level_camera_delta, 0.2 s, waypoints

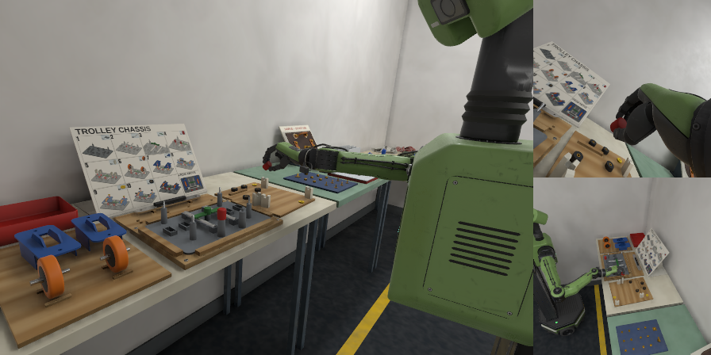R 23 223 1014, -57 66 49, -52 -75 41, 16, tips 15 31 124, 23 63 125, 6 62 125, -10 43 56. Base. Camera 383, 2 26 97, 100 -6 0

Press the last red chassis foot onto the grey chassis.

R486501469502475489485t501517494i499492498m500492497r500499500 B500500500
